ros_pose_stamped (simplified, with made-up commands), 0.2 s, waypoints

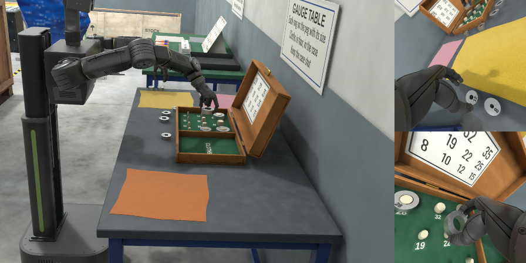R 645 -72 90, -1 0 -100, 85 -53 -1, 48, tips 12 9 104, 20 70 105, 5 70 105, -8 36 47, -19 35 43. L 417 464 66, 0 0 -100, -82 57 0, 50, tips 13 -8 105, 20 -71 105, 5 -70 105, -8 -34 56, -18 -33 50. Base. Camera 471 -1783 703, 7 92 -39, 100 -5 7
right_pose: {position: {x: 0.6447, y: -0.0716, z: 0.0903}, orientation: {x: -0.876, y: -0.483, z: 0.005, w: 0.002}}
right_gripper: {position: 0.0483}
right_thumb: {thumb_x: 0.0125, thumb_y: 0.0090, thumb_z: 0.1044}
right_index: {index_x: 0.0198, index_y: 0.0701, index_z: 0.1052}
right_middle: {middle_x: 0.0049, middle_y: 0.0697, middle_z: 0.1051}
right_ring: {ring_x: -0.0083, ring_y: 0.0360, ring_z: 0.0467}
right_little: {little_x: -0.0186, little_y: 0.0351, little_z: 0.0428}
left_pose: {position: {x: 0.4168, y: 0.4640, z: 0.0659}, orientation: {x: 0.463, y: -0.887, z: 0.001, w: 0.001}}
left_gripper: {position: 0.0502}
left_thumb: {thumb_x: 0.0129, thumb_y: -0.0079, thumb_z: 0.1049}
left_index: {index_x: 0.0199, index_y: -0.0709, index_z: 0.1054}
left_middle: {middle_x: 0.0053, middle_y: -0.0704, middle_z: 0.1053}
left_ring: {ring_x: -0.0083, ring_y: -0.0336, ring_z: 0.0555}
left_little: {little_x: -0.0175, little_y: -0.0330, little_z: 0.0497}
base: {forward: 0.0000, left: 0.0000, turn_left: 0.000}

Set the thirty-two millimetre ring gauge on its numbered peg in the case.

right_pose: {position: {x: 0.6894, y: -0.0602, z: 0.0840}, orientation: {x: -0.879, y: -0.477, z: -0.001, w: -0.001}}
right_gripper: {position: 0.0336}
right_thumb: {thumb_x: 0.0139, thumb_y: 0.0345, thumb_z: 0.0996}
right_index: {index_x: 0.0191, index_y: 0.0572, index_z: 0.1032}
right_middle: {middle_x: 0.0050, middle_y: 0.0575, middle_z: 0.1024}
right_ring: {ring_x: -0.0084, ring_y: 0.0358, ring_z: 0.0469}
right_little: {little_x: -0.0183, little_y: 0.0351, little_z: 0.0428}
left_pose: {position: {x: 0.4159, y: 0.4644, z: 0.0662}, orientation: {x: 0.460, y: -0.888, z: 0.001, w: 0.001}}
left_gripper: {position: 0.0504}
left_thumb: {thumb_x: 0.0130, thumb_y: -0.0076, thumb_z: 0.1049}
left_index: {index_x: 0.0199, index_y: -0.0715, index_z: 0.1054}
left_middle: {middle_x: 0.0053, middle_y: -0.0706, middle_z: 0.1053}
left_ring: {ring_x: -0.0084, ring_y: -0.0335, ring_z: 0.0557}
left_little: {little_x: -0.0176, little_y: -0.0330, little_z: 0.0482}
base: {forward: -0.0001, left: 0.0000, turn_left: 0.000}
